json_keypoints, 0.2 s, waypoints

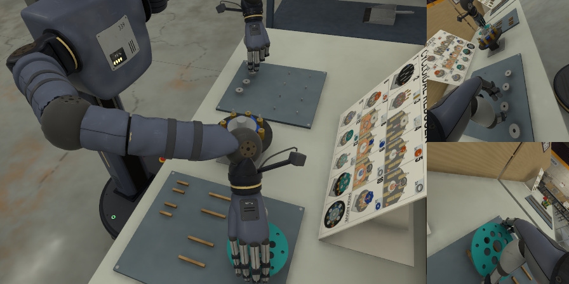R 695 -289 45, 2 -3 -100, 53 -84 4, 96, tips 15 -20 119, 21 114 119, 4 115 121, -12 110 120, -28 108 100. L 391 294 44, 0 0 -100, -58 82 0, 30, tips 15 -25 124, 24 -69 125, 6 -69 125, -10 -40 66, -21 -39 60. Base. Camera 830 -571 707, -41 55 -73, 85 51 -9
{"right": {"points": [692.5, -285.5, 165.2, 664.1, -240.2, 43.1, 726.2, -338.1, 47.5], "thumb": [15.5, -20.3, 118.6], "index": [21.4, 114.4, 118.8], "middle": [4.1, 114.9, 120.6], "ring": [-12.4, 110.3, 120.0], "little": [-27.9, 107.5, 100.1]}, "left": {"points": [391.3, 293.9, 163.6, 377.1, 314.2, 43.6, 405.6, 273.7, 43.6], "thumb": [14.9, -24.6, 124.1], "index": [23.6, -69.3, 125.3], "middle": [6.3, -68.9, 125.0], "ring": [-10.1, -40.0, 66.0], "little": [-21.4, -39.1, 59.8]}, "base": [0.0, 0.0, 0.000]}

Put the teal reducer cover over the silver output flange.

{"right": {"points": [679.0, -267.3, 179.8, 645.5, -225.0, 58.0, 718.5, -315.0, 61.8], "thumb": [13.9, -14.7, 120.3], "index": [21.0, 108.6, 121.3], "middle": [3.8, 109.7, 122.1], "ring": [-12.3, 108.3, 120.7], "little": [-27.8, 107.5, 100.4]}, "left": {"points": [391.2, 293.9, 163.6, 377.0, 314.4, 43.6, 405.6, 273.7, 43.5], "thumb": [15.0, -24.4, 124.2], "index": [23.6, -69.3, 125.6], "middle": [6.4, -68.7, 124.9], "ring": [-10.1, -39.6, 66.0], "little": [-21.1, -39.5, 59.7]}, "base": [0.1, 0.0, 0.000]}
